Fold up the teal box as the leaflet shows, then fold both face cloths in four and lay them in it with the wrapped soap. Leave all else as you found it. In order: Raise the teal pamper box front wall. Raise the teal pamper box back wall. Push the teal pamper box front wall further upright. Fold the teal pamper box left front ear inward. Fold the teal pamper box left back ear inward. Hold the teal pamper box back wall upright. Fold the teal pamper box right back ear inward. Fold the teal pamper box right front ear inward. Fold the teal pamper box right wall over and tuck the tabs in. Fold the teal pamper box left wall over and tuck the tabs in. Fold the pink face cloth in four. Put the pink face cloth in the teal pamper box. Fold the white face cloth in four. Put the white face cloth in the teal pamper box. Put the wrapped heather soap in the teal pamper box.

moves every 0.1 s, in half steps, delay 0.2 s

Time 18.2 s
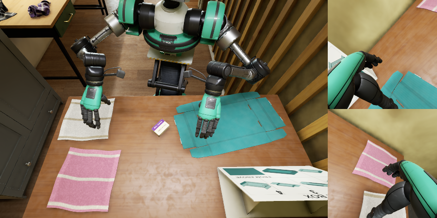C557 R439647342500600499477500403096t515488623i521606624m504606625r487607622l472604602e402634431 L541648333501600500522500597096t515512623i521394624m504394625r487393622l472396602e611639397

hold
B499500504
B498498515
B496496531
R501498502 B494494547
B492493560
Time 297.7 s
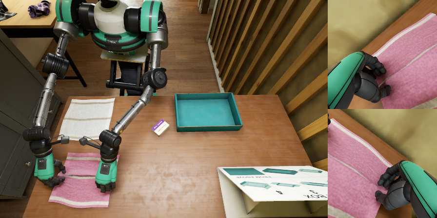C557 R393689290509600498502498400016t516533623i521564625m504566625r487564622l472565609e378633398 L443690286491600499515502599031t515474624i521429625m504427625r488430622l472429610e492642385

Rt499486501i500509500m500509501r500509500 L502510499t499508500i500495500r500494499
Rt499489500i500504500m499507501r500504500 Lt499507501m500496502
Rt500491500i500499500 Lm499496502
Rt500501500i500499500m500502500r500496500l500497500 Lt500496500i500501500m500499501r500506501l500504500
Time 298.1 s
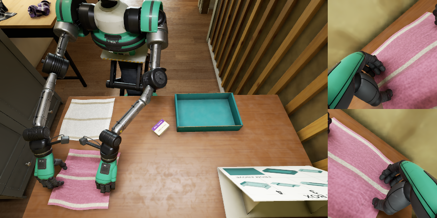C557 R393689290509600499502498400047t515517624i521580625m504578624r487579621l472580610e378633398 L443690287491600500515502599046t515483624i521422625m504423624r488421621l472419610e492642385

Rt501516499i500494500m500497500r500496500 Lt501482498i500508500m500503500r500508501l500506500
Rt502533493i500486498m500493499 Lt503468493i500516498m500507499
R500510500t504545485i499479496m500488498 Lt503464489i499519496m500510498r500504500
Rt504536485i499480495m500487498r500496500l500496500 Lt502477492i499515497m500510499r500506500l500505500
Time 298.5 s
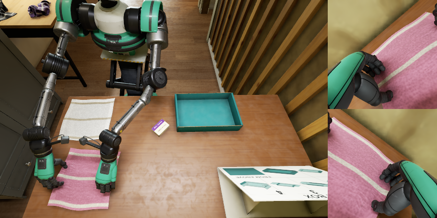C557 R393689290509600499502499400049t515515624i521579625m504580625r487577622l473578610e378633398 L443690287491600500515502599044t515482624i521423625m504423625r488424622l472423610e492642385

Rt502514495i500488497m500490499r500493500l500493500 Lt500495499i500507499m500507500r500508500l500507500
R499508503t501505499i500491498m500494500 Lt500501502i500504500m500503501r500506500
Rt499493504i500497500m500499501r500498500l500498500 Lt499509503i500499500m500499501r499500500l500500499
R499510503t498478507i500503501m500503501r500503500l500503500 L503510501t498519505i500494501m500495501r500495500l500495500
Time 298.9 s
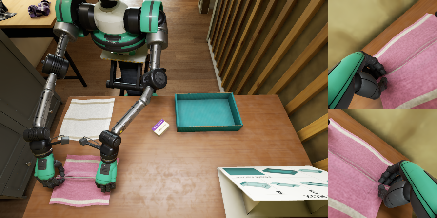C557 R393690290509600498502498400004t517549616i521566624m504569623r487572621l473574610e378634398 L443690286491600500515502599006t517455618i520436624m504433623r488431622l472429610e492642385

Rt497473507i500506501m500504501 Lt498521505i500492502m500494502r500494500l500494500
Rt498475505i500507502m500505502r500503500 Lt499517503i501492502m500493502r500494500
Rt499482502i500506501m500505502r500503500 Lt499513501i501494501m499493502
Rt499486501i500504501r500501500 Lt500510501i501495500m499494502
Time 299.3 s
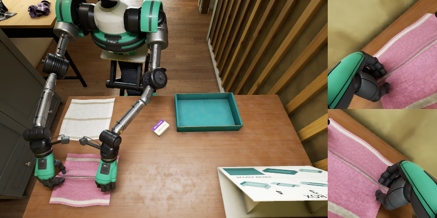C557 R393690290509600498502498400016t516536622i521567624m504569624r487571621l473573610e378634398 L443690286491600500515502599019t516467622i521433624m504433623r488431622l472428609e492642385

Rt499489500i500503500m500504501 Lt500508501r500501500
Rt500505499i500497499m500500501r500494500l500496500 Lt500496500i500503500m500499501r500506500l500505500
Rt501521496i500490498m500496499r500493500l500494500 Lt501482496i499511498m500503499r500507500l500506500
R498510501t503537490i500482496m500492498 L502512499t503468490i499518496m500507498
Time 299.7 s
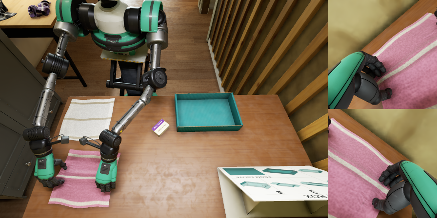C557 R393689290509600499502498400040t515517624i521574626m504572625r487573621l473574610e378634398 L443690287491600500515502599038t515480624i521426625m504428625r487426622l472425609e492642385

Rt505542483i499479494m500489497 L502510499t504465486i499519494m500509497
R498508501t504528487i499484495m500490498r500497500l500497500 Lt503475489i500515495m500509498r500503500l500503500
R499508503t502516493i499488496r500496500l500496500 L503508501t501488496i500510498m500505500r500504500l500504500
Rt501509497i500490498m500495500r500495500l500495500 Lt501490497r500504500l500504500
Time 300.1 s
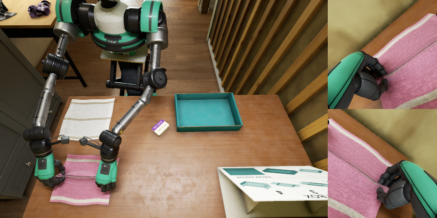C557 R393690290509600499502498400007t517542619i521562623m504566623r487567621l473569610e378634398 L443690286491600500515501599008t517459619i521438623m504433623r487433621l472431609e492642385

Rt500504499i500493499m500497500r500496500l500496500 L501510502t500494499i499508499m500503501r500504500l500504500
R498510501t500500501i500494499m500497500r500496500l500496500 Lt500498500i499506499r500504500l500504500
Rt499498501i500496499m500498500 Lt499501501i500504499m500502501r500504500
Rt499497501i500497499 Lt499502501m500501501r500502500
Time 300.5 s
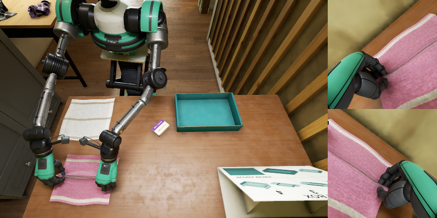C557 R393690290509600498502498400005t516543620i520562624m504564624r487562621l473564610e378634398 L443690286491600500515502599004t517457620i521438624m504437623r488438621l472436609e492642385

R499512503t499494502i500499500m500500501r500502500l500502500 Lt499505502i500501500m500499501r500499500l500498500
Rt499492503i501502501m500502501r500502500 Lt499507502i500499500m500498501r500499500l501499500
Rt500502500i500498499m500500501r500500501l500500499 Lt499501501i500502500m500499501r500501500l501501500
Rt501513496i500493498m500497500r500499500 Lt500493498i500505499m500501500
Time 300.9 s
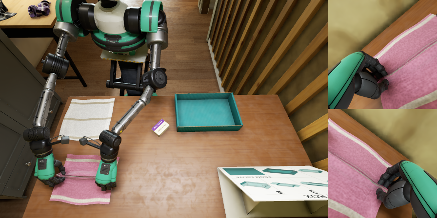C557 R393690290509600498502498400008t516539621i520562624m504563624r487560621l473562610e378634398 L443690286491600499515502599007t516460622i521439625m504438624r488440621l472438609e492642385

Rt502519493i500490497m500495499 Lt501490497i500506498m500502500
R498510501t503526487i499484494m500492497r500499500 Lt502481492i499511496m500505499r500502500l500501500
Rt504529484i499482493m500491497r500499500l500499501 L503510501t503476489i499514495m500506498
R499510503t504531482i499480492m500490497r500498500 Lt504469483i499519492m500508497l500501500
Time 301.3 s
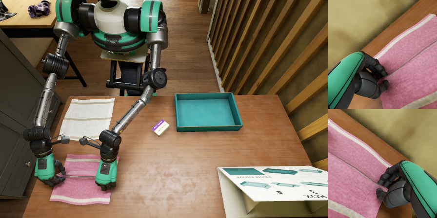C557 R393690290509600498502498400006t516541622i521561624m504562624r487560621l473562609e378634398 L443690286491600500515502599006t516460622i521440625m504438624r488441621l473439609e492642385

Rt504532481l500498500 Lt505468481i499520491m501509497
Ri500479491m501490496r500498500 L503512501t505468480i499521491r500501500l500502500
Rt505533480i500478491m501489496l500498500 Li499522491m501510497
Rr500498500 Lt505468480r500502500
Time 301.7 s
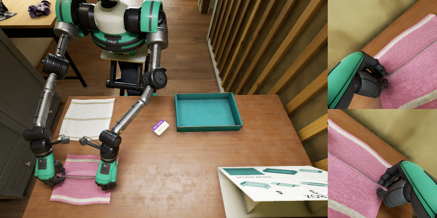C557 R393689290509600498502498400004t516542622i520561624m504561624r487558621l473561609e378634398 L443690287491600500515502599003t516457622i521440624m504440623r488442621l473440609e492642385

R499512503 Lt505467480l500501500
Rt503534480i496478491m500489496l500499500 Li497522491m500510497r500502500l500501500
Rr500499500 Li497523490r500502500
Rl500499500 Lt504466479m500511496l500501500
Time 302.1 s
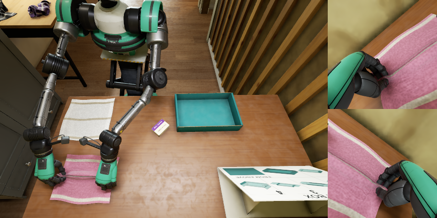C557 R393690290509600498502498400003t518542622i523560625m504561624r487557622l473559609e378634398 L443690286491600499515502599002t517457622i523440625m505441624r488443622l473442609e492642385

Ri502476490r500499500 Ll500501500
R496512501503500501500m501489495 Lm500510496r500501500
Rt507534479
hold
hold
